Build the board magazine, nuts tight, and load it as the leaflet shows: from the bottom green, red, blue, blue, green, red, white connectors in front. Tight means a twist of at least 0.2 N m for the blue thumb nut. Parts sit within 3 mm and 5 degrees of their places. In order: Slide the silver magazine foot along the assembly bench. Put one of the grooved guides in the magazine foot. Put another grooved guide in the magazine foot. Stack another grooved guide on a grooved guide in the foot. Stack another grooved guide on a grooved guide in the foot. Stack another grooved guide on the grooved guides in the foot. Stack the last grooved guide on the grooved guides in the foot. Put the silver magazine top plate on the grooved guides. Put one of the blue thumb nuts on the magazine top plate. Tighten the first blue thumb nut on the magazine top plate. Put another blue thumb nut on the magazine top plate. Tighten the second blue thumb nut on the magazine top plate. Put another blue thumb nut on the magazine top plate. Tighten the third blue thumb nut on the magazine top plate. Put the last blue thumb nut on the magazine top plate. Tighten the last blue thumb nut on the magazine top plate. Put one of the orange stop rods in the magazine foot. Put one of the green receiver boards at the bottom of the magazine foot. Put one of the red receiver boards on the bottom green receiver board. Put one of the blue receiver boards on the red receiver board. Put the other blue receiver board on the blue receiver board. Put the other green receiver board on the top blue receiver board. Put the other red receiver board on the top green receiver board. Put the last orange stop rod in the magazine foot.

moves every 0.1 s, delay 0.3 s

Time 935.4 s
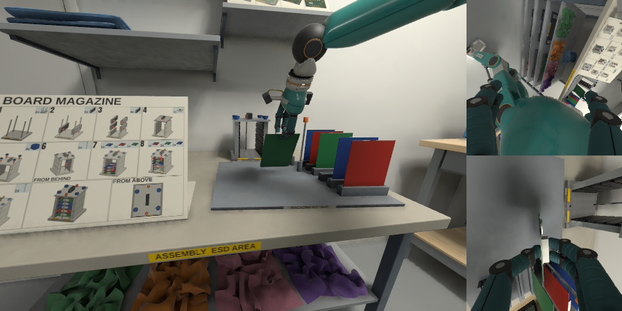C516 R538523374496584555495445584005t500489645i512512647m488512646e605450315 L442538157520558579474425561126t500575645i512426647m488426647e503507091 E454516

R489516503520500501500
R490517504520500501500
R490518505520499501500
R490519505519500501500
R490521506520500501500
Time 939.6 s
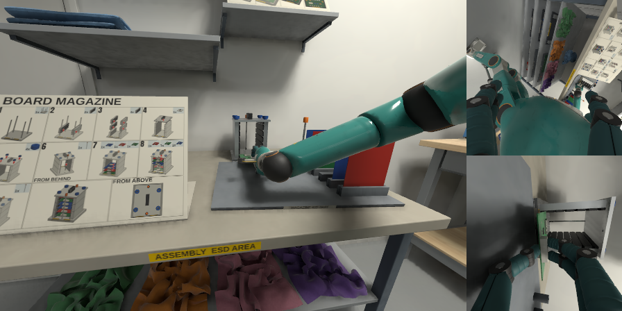C516 R523549393492525597498403525006t500487646i512511646m488511646e592500326 L442539157520558579474425561126t500575645i512426647m488426647e503507091 E454516

R499503509493500500500t500514494i500490496
R499504510493500499500
R500503511494500499500m500492497
R500502507i500491497
R500501503499500500500m500493498
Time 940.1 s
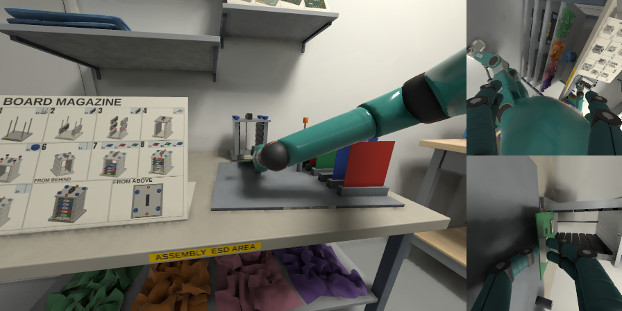C516 R522551397493536593496407536007t500486647i512510646m488510645e592496327 L442539157520558579474425561126t500575645i512426647m488426647e503508091 E454516

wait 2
R500499500t500508497i500496499m500497499
R500497501t500499500i500499500m500499500
R500495502t500499500i500501500m500501500
R500494502t500498500i500503500m500503500
R500495500t500497499i500505500m500505500
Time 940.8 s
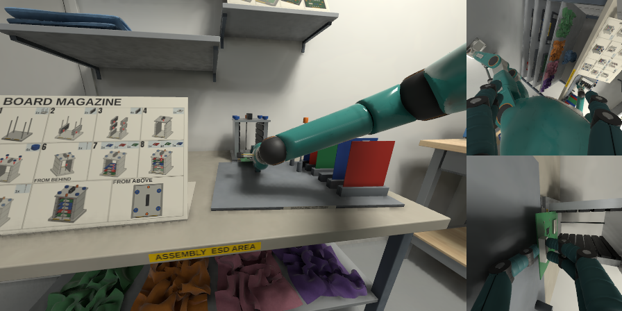C516 R522551399493539592496408539009t500484647i512510646m488510645e591495328 L442539157520558579474425561126t500575645i512426647m488426647e503507091 E454516

R500497498t500496498i500505500m500506500
R500499494501500500500t500499498i500504501m500504501
R500500490t500502497i500503500m500503501
R500501489502500500500t500504498i500502501
R501502492m500501501
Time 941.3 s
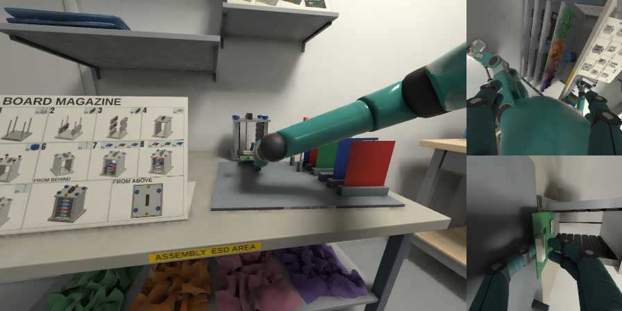C516 R522549398493539592496408538020t500477647i512515646m488515645e592494327 L442539157520558579474425561126t500575645i512426647m488426647e503508091 E454516

R500503495502500500500t500501500
R500501498503500501500
hold
hold
R500501501t500500501
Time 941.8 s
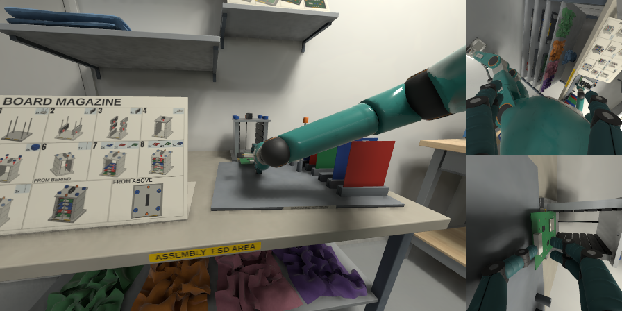C516 R522549394493535593497407535019t500481645i512517647m488517647e593496327 L442539157520558579474425561126t500575645i512426647m488426647e503508091 E454516

hold
R500501501
R500501506500501499500
R500502511
R500501514
R499500516
R499499519t500499500
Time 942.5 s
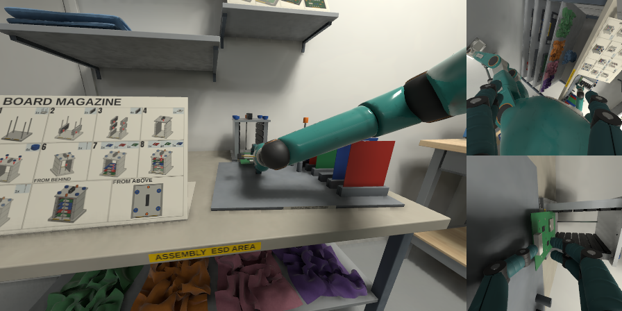C516 R522550396494535594497406535019t500481646i512517647m488517647e592497327 L442539157520558579474425561126t500575645i512426647m488426647e503508091 E454516

R500499519
R500500520
R499499523t500498501
R498499524t500497501e491499505
R498499524t500497501
